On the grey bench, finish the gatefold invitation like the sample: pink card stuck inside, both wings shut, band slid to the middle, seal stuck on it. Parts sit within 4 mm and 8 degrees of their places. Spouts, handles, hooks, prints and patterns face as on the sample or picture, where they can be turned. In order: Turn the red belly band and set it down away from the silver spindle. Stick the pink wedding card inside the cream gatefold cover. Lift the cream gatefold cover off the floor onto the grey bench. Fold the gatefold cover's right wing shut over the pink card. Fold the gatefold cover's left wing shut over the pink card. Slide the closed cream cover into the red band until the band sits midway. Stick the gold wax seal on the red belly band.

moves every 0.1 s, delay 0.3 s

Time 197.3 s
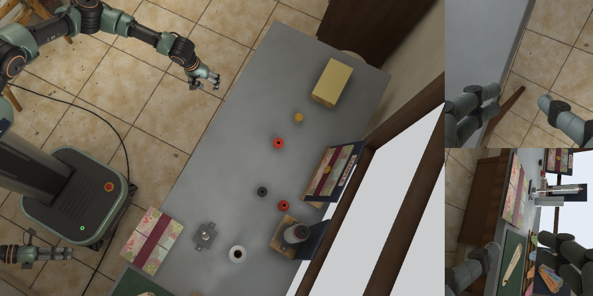C574 R373831253594535502535406501040t500471646i512528647m488528647e251785284 L486833409534594494407534514040t500529645i512472647m488472646e392761433

hold
L500499499
L500498498
R499500499
hold
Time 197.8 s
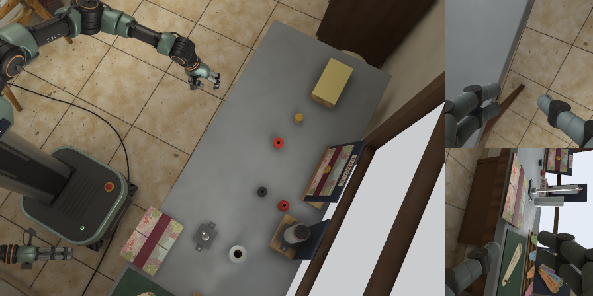C574 R373831253594535502535406501040t500471646i512528647m488528647e250785284 L486833409534594495407534514040t500529645i512472647m488472646e392761433

hold
hold
B501502498
B504510494
L500499500 B507521487
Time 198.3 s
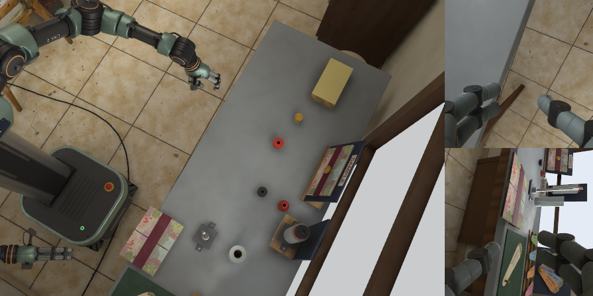C574 R373831253594535502535406501040t500471646i512528647m488528647e251785284 L487833409534594495407534514040t500529645i512472647m488472646e392762433

B511531480
B516541473
B519548469
B521555464
